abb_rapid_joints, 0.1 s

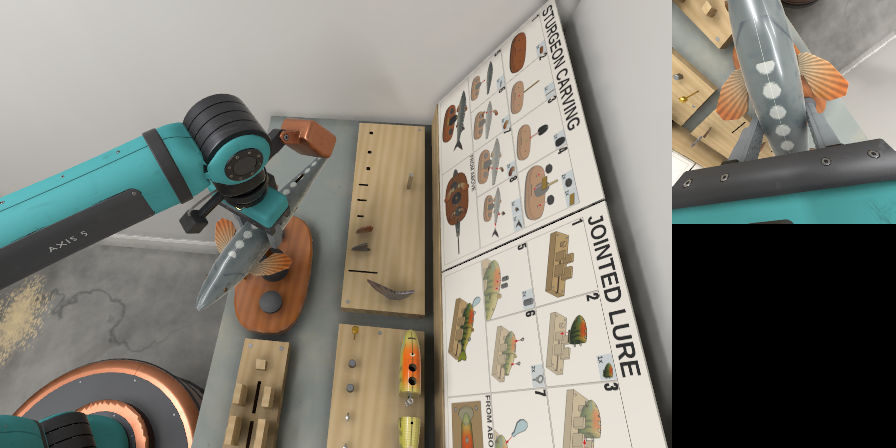R joints 23 -2 94 0 88 -24, 590 -221 1040, 0 1 -100, -2 100 1, 52. Base. Camera 390 -524 1645, 40 30 -87, 56 -83 -3
MoveAbsJ [22.9,-2.2,93.8,0.3,88.5,-24.0], vmax, fine, tool0;
g_MoveTo 52.1;
Set_base [0.0,0.0,0.0];

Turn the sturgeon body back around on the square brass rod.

MoveAbsJ [22.7,-2.3,93.7,-0.1,88.6,6.7], vmax, fine, tool0;
g_MoveTo 42.2;
